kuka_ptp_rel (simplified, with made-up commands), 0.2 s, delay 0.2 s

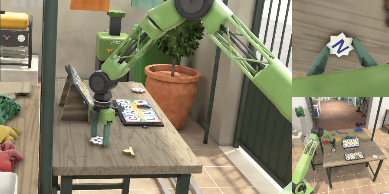R joints -16 47 95 0 37 118, 882 240 12, 0 0 -100, -98 20 0, 69. Torso joints 617. Base. Camera -202 1450 699, 56 -77 -29, -79 -61 9

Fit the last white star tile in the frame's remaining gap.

PTP_REL {A1 0.01, A2 -0.60, A3 -0.06, A4 0.00, A5 0.62, A6 0.00}
GRIP(56.4)
